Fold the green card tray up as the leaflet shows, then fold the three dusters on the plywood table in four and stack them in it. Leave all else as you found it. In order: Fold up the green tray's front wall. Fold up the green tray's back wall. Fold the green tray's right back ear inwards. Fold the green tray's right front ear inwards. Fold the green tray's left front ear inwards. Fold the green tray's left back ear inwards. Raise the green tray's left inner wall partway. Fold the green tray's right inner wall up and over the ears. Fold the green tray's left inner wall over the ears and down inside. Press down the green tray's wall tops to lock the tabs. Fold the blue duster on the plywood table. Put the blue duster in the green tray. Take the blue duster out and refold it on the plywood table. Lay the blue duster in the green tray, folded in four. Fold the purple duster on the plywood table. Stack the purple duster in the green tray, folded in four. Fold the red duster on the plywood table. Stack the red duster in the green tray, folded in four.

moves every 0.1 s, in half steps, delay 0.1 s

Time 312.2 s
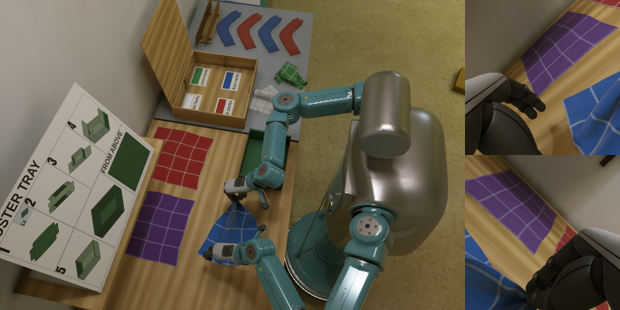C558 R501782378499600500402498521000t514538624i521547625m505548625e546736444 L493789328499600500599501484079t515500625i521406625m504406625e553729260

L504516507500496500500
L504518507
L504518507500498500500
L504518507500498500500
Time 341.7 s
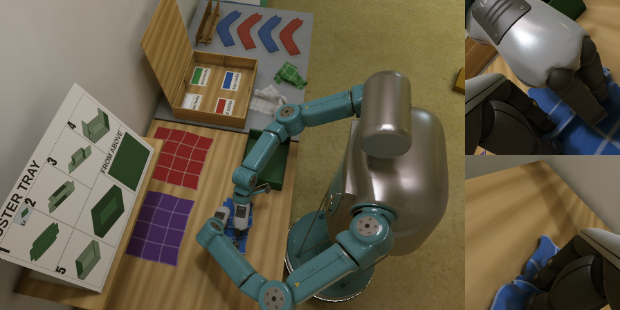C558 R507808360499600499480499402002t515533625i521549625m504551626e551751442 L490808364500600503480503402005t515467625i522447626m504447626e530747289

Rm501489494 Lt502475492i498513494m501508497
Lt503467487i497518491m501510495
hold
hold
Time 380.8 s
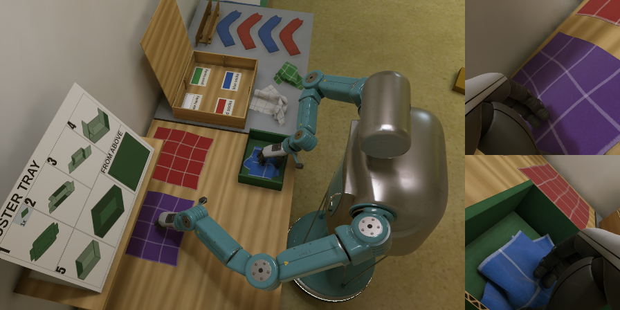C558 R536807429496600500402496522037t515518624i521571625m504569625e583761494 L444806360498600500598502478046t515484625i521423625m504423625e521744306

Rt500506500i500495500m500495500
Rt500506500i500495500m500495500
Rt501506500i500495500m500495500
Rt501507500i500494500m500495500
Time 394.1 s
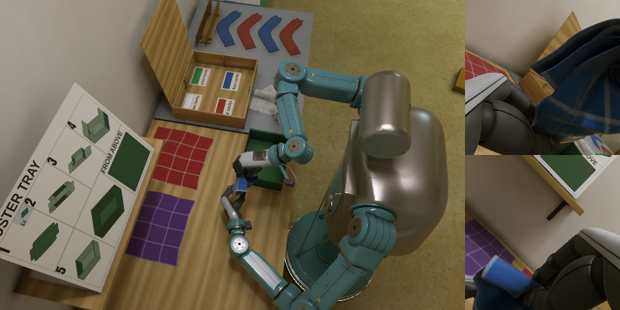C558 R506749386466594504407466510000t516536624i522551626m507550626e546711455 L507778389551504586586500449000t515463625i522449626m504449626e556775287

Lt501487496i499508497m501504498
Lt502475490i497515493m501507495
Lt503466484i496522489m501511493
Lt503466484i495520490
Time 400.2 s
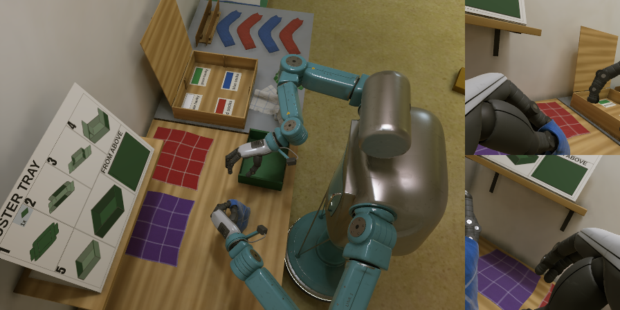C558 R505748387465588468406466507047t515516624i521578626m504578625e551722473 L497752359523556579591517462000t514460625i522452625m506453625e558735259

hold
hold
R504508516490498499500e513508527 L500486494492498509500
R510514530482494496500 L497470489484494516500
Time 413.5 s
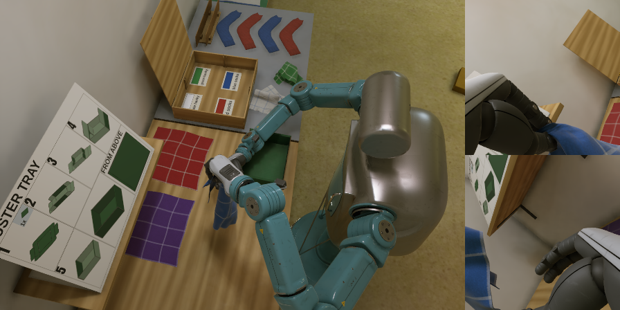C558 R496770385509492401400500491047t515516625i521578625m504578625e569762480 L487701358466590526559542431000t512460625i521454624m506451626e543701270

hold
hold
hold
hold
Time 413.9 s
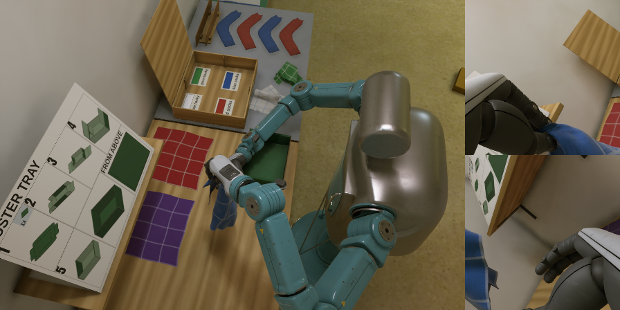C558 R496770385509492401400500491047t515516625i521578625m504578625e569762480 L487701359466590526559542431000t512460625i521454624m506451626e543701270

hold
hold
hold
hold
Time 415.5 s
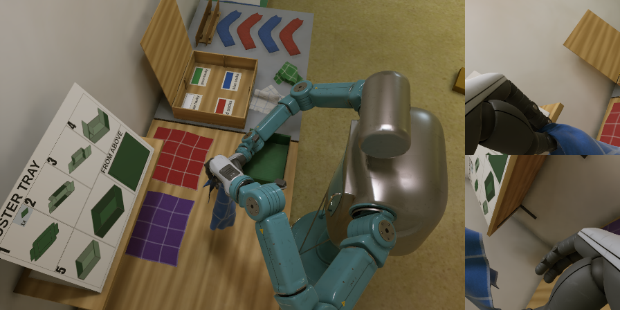C558 R496770385509492401400500491047t515516625i521578625m504578625e569762480 L487701359466590526559542431000t512460625i521454624m506451626e543701270

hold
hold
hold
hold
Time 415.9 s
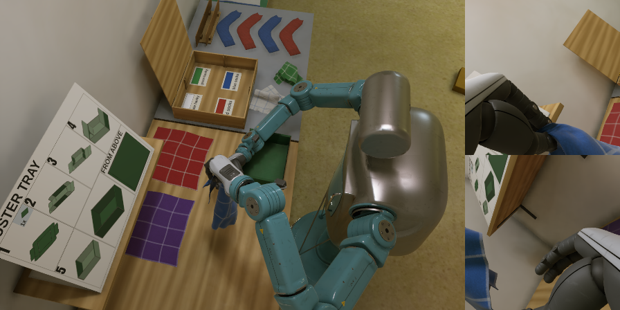C558 R496770385509492401400500491047t515516625i521578625m504578625e569762480 L487701359466590526559542431000t512460625i521454624m506451626e543701270

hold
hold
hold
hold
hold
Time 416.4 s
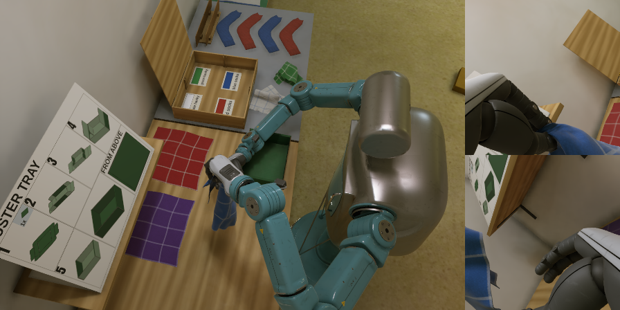C558 R496770385509492401400500491047t515516625i521578625m504578625e569762480 L487701359466590526559542431000t512460625i521454624m506451626e543701270

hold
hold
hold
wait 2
R504502487
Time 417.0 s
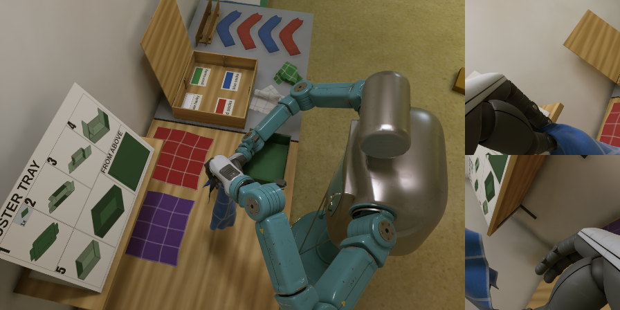C558 R496770385509492401400500491047t515516625i521578625m504578625e569762480 L487701359466590526559542431000t512460625i521454624m506451626e543701270

R508504472500502500500
R511504466500504500500
R510502467500506500500
R508502469
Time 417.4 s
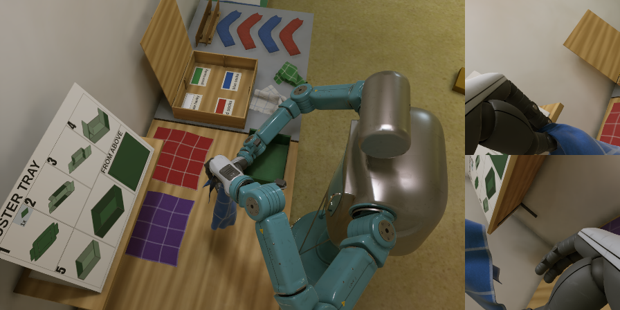C558 R498770381508492401400500492047t515516625i521578625m504578625e570764478 L487701358466590526559542431000t512460625i521454624m506451626e543701270

R507500467499504501500
R507500465499504501500
R507500467499506499500
R506500469
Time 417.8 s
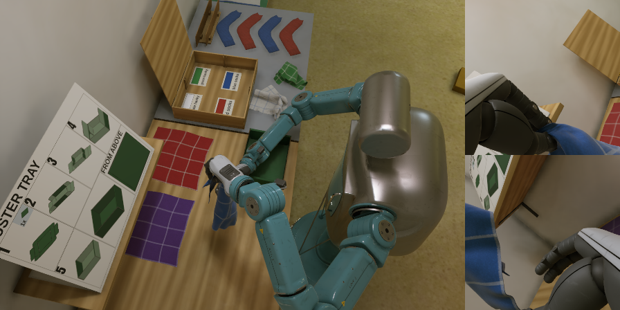C558 R499771375505492400400500495047t515516625i521578625m504578625e571769473 L487701359466590526559542431000t512460625i521454624m506451626e543701270

R504500467500502500500
R503498466
R501496467
R501494467
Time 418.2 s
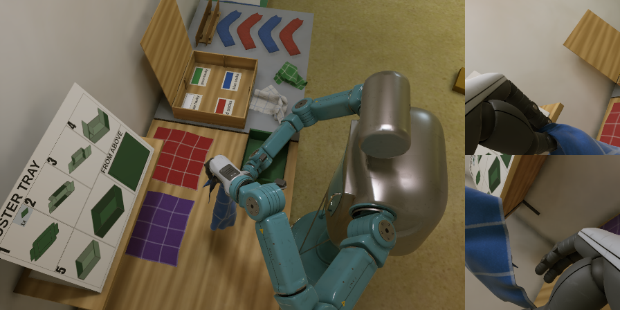C558 R500770368503491400400500497047t515516625i521578625m504578625e572773467 L487701359466590526559542431000t512460625i521454624m506451626e543701270

R500494469
R500498480
hold
R500500500
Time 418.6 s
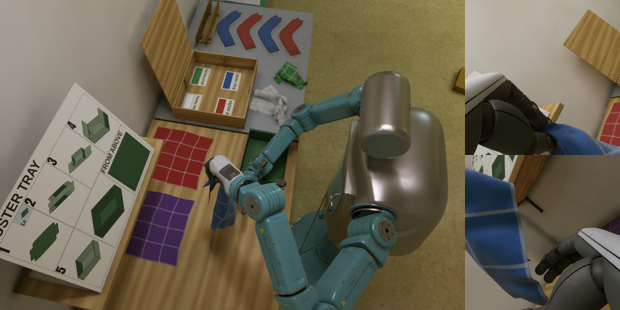C558 R500769361503491400400500497047t515516625i521578625m504578625e571774462 L487701358466590526559542431000t512460625i521454624m506451626e543701270

hold
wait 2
Rt500506500i500495500m500495500
R500498500
Rt500506500m500495500
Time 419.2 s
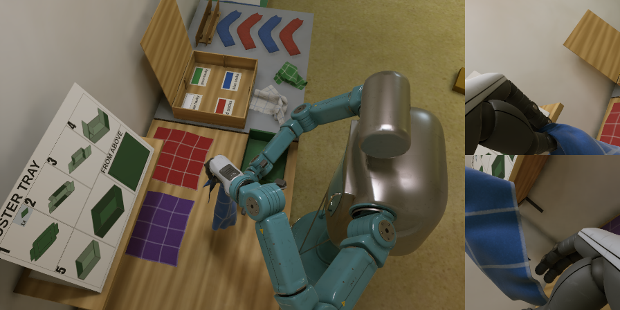C558 R500769361503491400400500497045t515517625i521577625m504577625e571774462 L487701359466590526559542431000t512460625i521454624m506451626e543701270

R500498500t500505500i500496500m500495500
R500498500t500505500i500496500m500495500
Rt500505500i500496500m500495500
Rt500506500i500496500m500495500
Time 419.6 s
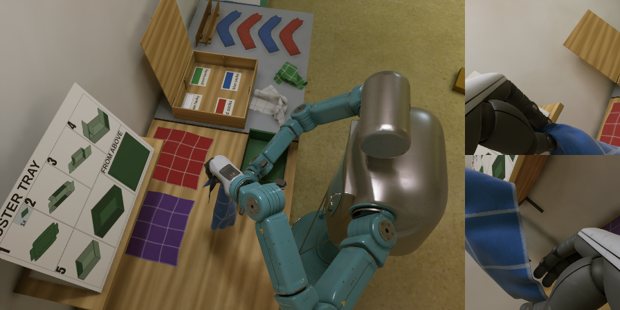C558 R500769361503491400400500497033t515523625i521572625m504571625e571774462 L487701359466590526559542431000t512460625i521454624m506451626e543701270

Rt500506500i500496500m500495500
Rt500506500i500496500m500495500
Rt500506500i500496500m500494500
Rt500506499i500496500m500494499
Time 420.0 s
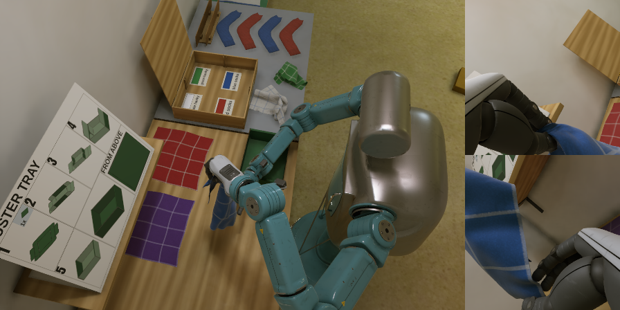C558 R500769361503491400400500497019t515531625i521566625m504564626e570774463 L487701358466590526559542431000t512460625i521454624m506451626e543701270

Rt500506499i500496500m500494499
Rt500505500i500495500m500495500
Ri500495500m500496500
Rt500503500i500495500m500496500
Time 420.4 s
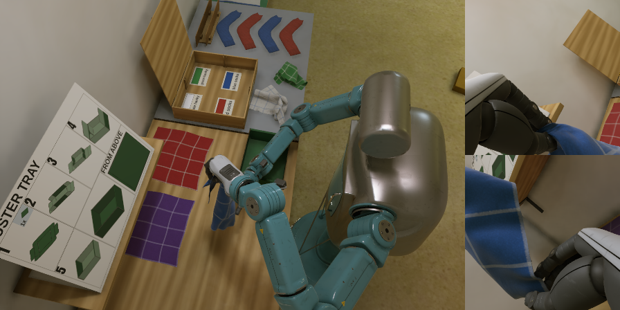C558 R500769361503491400400500497007t515537624i521561625m504557625e570774463 L487701359466590526559542431000t512460625i521454624m506451626e543701270

Rt500505500i500495500m500495500
Rt500506500i500495500
Rt500506500i500495500m500495500
Rt500507499i500493499m500494499
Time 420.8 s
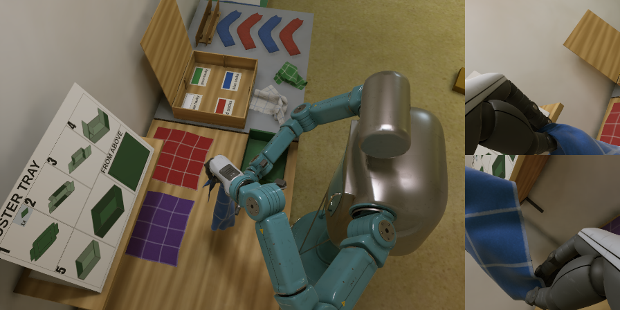C558 R500769361503491400400500497000t515540625i521556626m504553626e571774463 L487701359466590526559542431000t512460625i521454624m506451626e543701270

Rt500502499i500492499
Ri500492498
Rt501513496i499492497m501495497
Rt502525491i498487494m501493495
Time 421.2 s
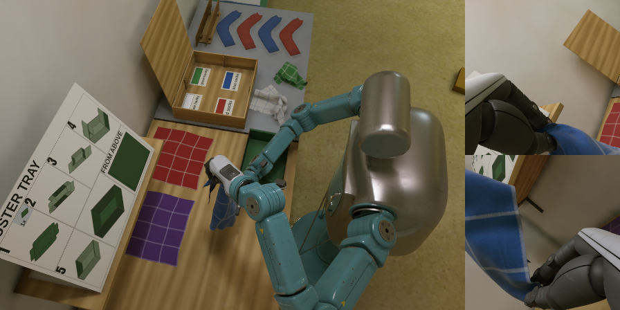C558 R500769361503491400400500497000t515537626i522552626m504550626e571774462 L487701359466590526559542431000t512460625i521454624m506451626e543701270

Rt504535485i497482491m501489494
Rt504535484i498480490
hold
Ri497481491m501489494
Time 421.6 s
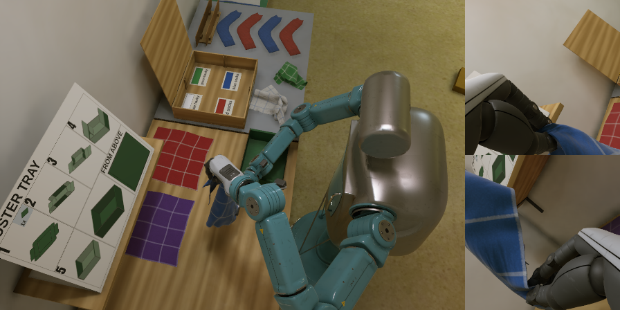C558 R500769361503491400400500497000t514541625i522551626m504550626e571774462 L487701359466590526559542431000t512460625i521454624m506451626e543701270

Rt505533485
hold
hold
hold
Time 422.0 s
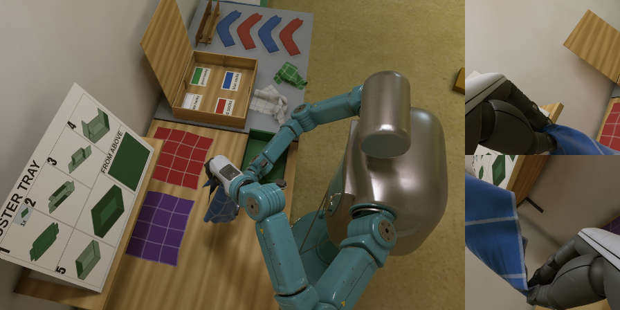C558 R500769361503491400400500497000t514541625i521552626m506550626e571774462 L487701359466590526559542431000t512460625i521454624m506451626e543701270

hold
hold
hold
hold
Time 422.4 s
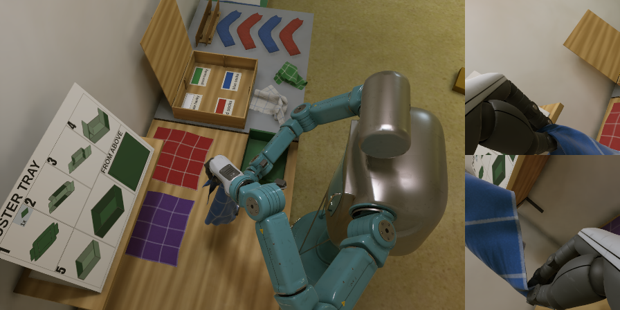C558 R500769361503491400400500497000t514541625i521552626m506550626e571774462 L487701359466590526559542431000t512460625i521454624m506451626e543701270

hold
hold
hold
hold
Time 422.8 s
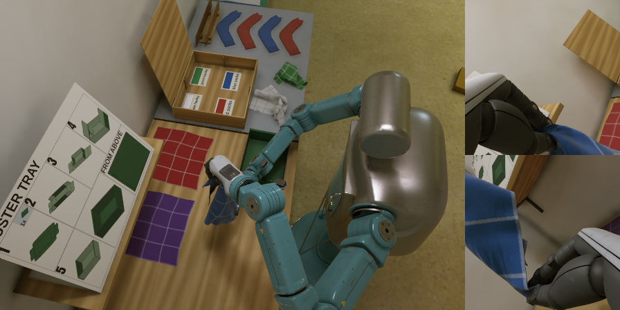C558 R500769361503491400400500497000t514541625i521552626m506550626e571774462 L487701359466590526559542431000t512460625i521454624m506451626e543701270

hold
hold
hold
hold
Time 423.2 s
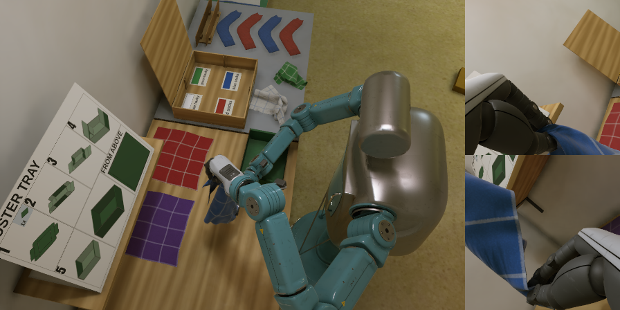C558 R500769361503491400400500497000t514541625i521552626m506550626e571774462 L487701359466590526559542431000t512460625i521454624m506451626e543701270

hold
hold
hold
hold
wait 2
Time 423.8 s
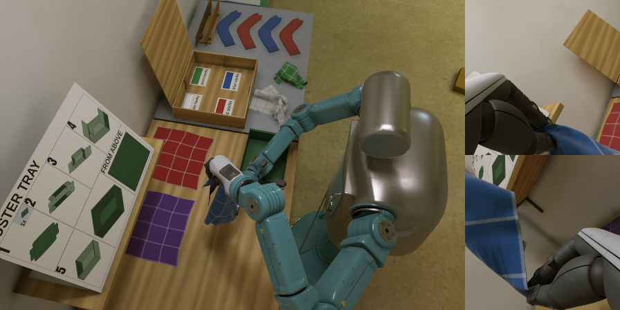C558 R500769361503491400400500497000t514541625i521552626m506550626e571774462 L487701359466590526559542431000t512460625i521454624m506451626e543701270

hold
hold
R501492510510502504500 L496506484504500493500e511504489
R503482520520502508500 L491512469508500486500e518510482
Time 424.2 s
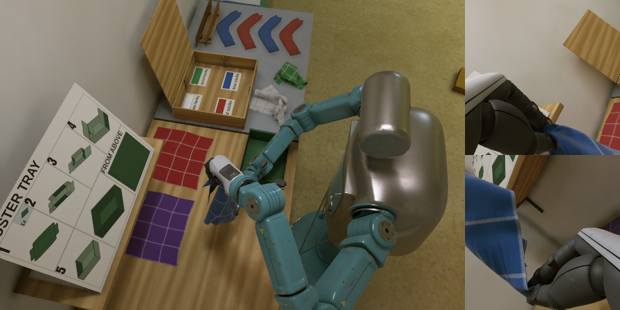C558 R500769361503492400400500497000t514541625i521552626m506550626e571774462 L487702358466590526559542431000t512460625i521454624m506451626e543701270

R503476525525502511500 L490516462511498483500
R503476525524502513500 L490518465511498483500
R504476524524502513500 L490518465510500484500
R503474523524500513500 L491518466510500484500
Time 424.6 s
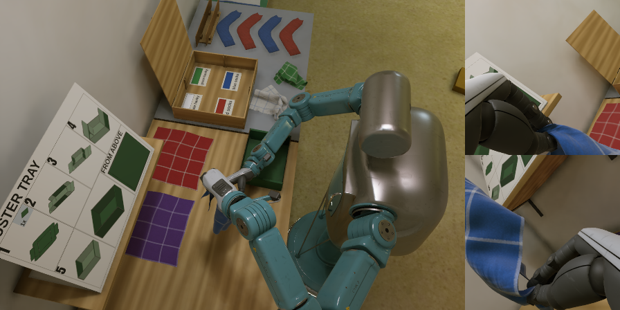C558 R501765366501509400400492498000t514541625i521552626m506550626e568767470 L485705351477591533565540435000t512460625i521454624m506451626e546704266

R501472521525500511500e473440538 L493520467511498483500
R500472520525502511500e475436534 L491520469511498483500
R501472518525502511500e479436530 L493522470511498483500
R501470516523502511500e480434525 L494522472511498483500
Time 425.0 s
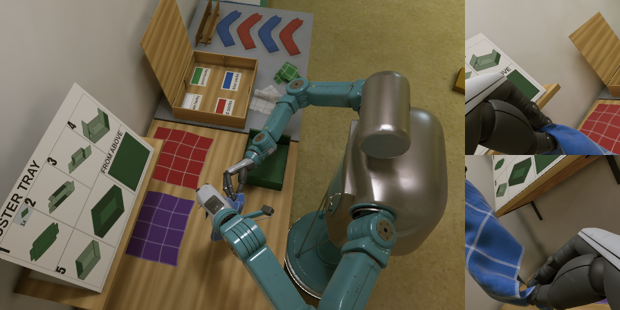C558 R501760371498528404401484498000t514541625i521552626m506550626e564756478 L484709344488591540570537438000t512460625i521454624m506451626e549708263

R501470516523502511500e482434521 L493524473510498484500
R501468513525502511500e483432517 L493524476510500484500
R500468511525502511500e484432513 L494524477511500483500
R501468510524502513500e486436509 L496526479511498483500
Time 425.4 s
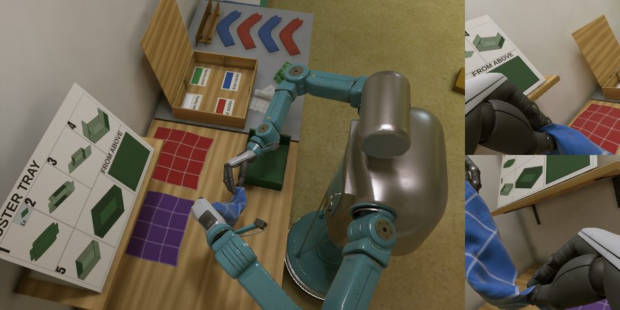C558 R501754374494542409403477496000t514541625i521552626m506550626e560742483 L483714340497589546574534441000t512460625i521454624m506451626e551711261

R500468508523506514500e489444506 L497528480510496484500
R500466508523508514500 L496528482511494486500
R501464507521508513500 L496528482513494487500
R500464506520508514500 L499528482511496489500
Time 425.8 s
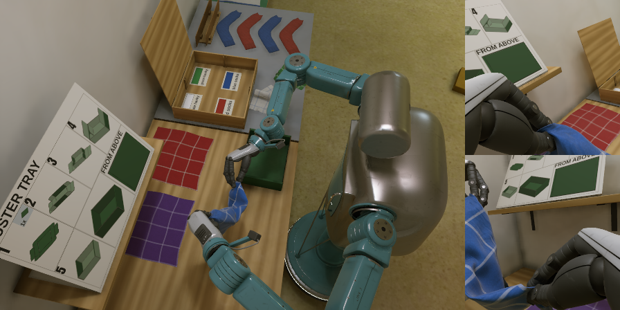C558 R501747376484557419405468496000t514541625i521552626m506550626e558730484 L482720335506584554579529447000t512460625i521455624m506451626e554713259

R500462506521508516500 L500530483510496487500
R500460506521510516500 L499532484513494487500
R500460506523510514500 L499534484513494487500
R501460504521510513500e496440487 L499536484511494486500
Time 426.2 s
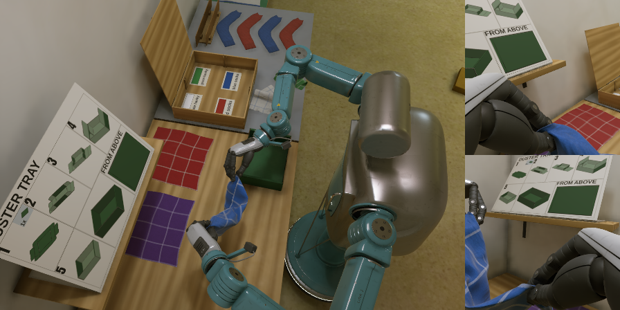C558 R501740378474565429409459496000t514541625i521552626m506550626e556720483 L482725333511579561583527451000t512460625i521455624m506451626e557716258

R500458503520508514500 L500536486510494487500
R499458504521508516500 L500536486511494489500
R497458503523510514500 L500538489513496487500
R499456501521510513500 L499540490513494487500
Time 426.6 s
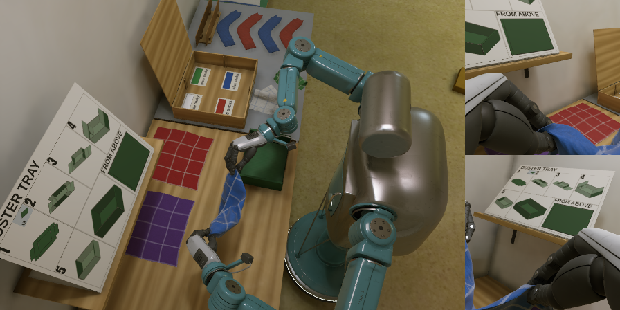C558 R500731380461573443414450495000t514541625i521552626m506550626e555708480 L482733329516571568588522457000t512460625i521455624m506451626e560718256

R499454499520508514500e504440479 L501540490511494489500
R499458499520508514500e504446476 L504538493510496487500
R499474499514506508500 L503524497506498492500
R499490501 L499508499503498497500
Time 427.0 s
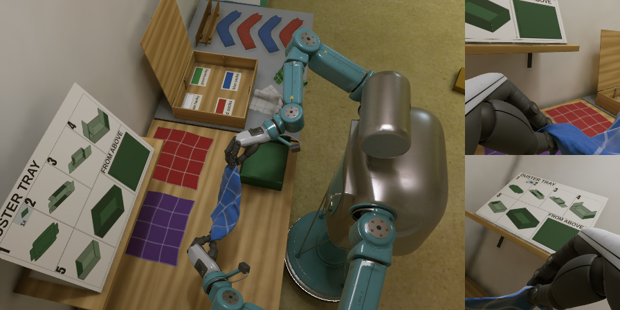C558 R499722380451576457418443492000t514541625i521552626m506549626e556697475 L483741328519564574591517462000t512460625i521455624m506451626e561719255

hold
hold
hold
hold
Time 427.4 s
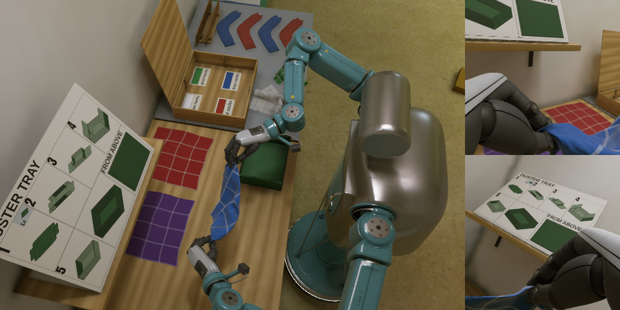C558 R499722380451576458418443492000t514541625i521552626m506549626e556695475 L483742328519564575591517462000t512460625i521455624m506451626e561720255

hold
hold
hold
hold
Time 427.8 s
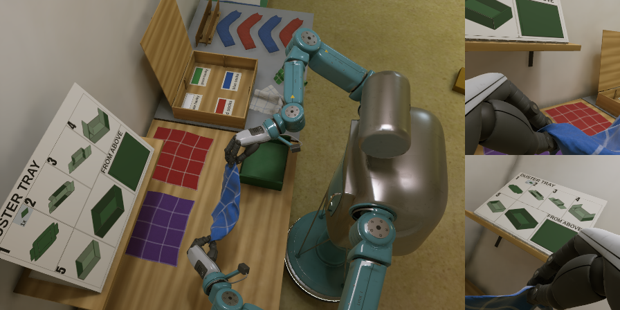C558 R499722380451576458418443492000t514541625i521552626m506549626e556695475 L483742328519564575591517462000t512460625i521455624m506451626e561720255

hold
hold
hold
hold
hold
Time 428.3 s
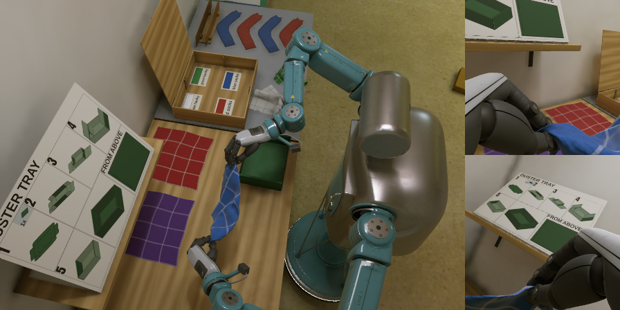C558 R499722380451576458418443492000t514541625i521552626m506549626e556695475 L483742328519564575591517462000t512460625i521455624m506451626e561720255

hold
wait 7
L507520507506500494500
L511538514511502491500
L514548517514502489500
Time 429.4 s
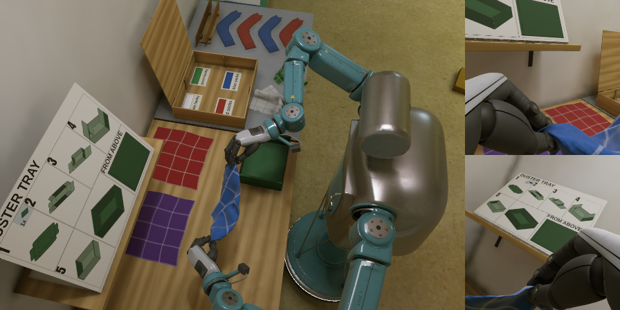C558 R499722380451576458418443492000t514541625i521552626m506549626e556695475 L483743328520562576591516462000t512460625i521455624m506451626e561720255

L511548517514502489500
L513548518513502487500
L511546517513502487500
L511536514511502491500
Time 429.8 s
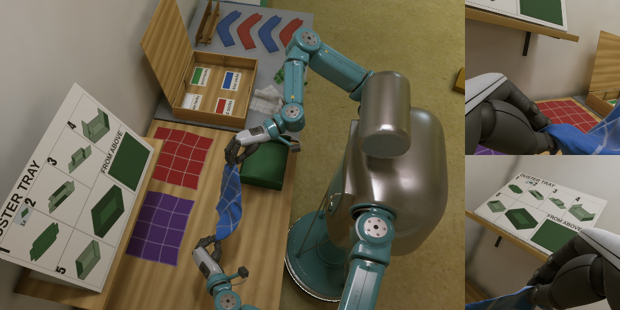C558 R499722380451576458418443492000t514541625i521552626m506549626e556695475 L486753332526553581592512462000t512460625i521455624m506451626e560722256

L507526510508502494500
L506522508506502494500
L507522507506500494500
L509526508507500493500
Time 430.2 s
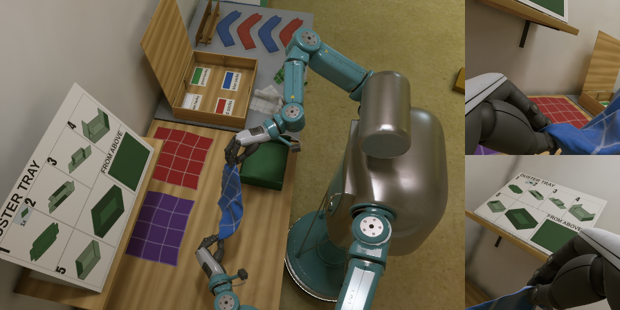C558 R499722380451576458418443492000t514541625i521552626m506549626e556695475 L488759335530546584592510462000t512460625i521455624m506451626e559724257

L510536513510502490500
L509536511510502490500
hold
L501504501
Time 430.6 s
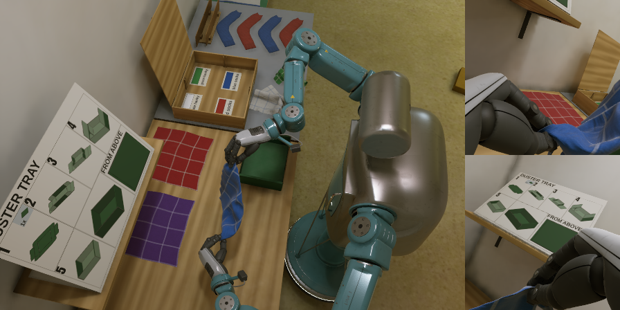C558 R499722380451576458418443492000t514541625i521552626m506549626e556695475 L490765337533539586592507461000t512460625i521455624m506451626e559731258

hold
hold
hold
hold
